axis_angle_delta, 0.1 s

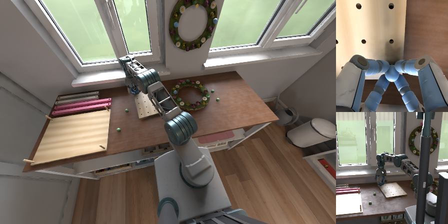R 714 272 827, 3 1 -100, 61 79 3, 19, tips 0 -20 156, 20 0 157, 0 18 157, -18 0 157. Base. Camera 10 148 1490, 56 -12 -82, -21 -98 0

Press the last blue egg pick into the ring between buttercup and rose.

position: 0.0 -0.1 1.8; gripper: 0.5; thumb: 0.0 1.5 -0.8; index: -2.3 0.0 -1.4; middle: 0.0 -2.5 -1.4; ring: 2.5 0.0 -1.5
base: 0.0 0.0 0.0
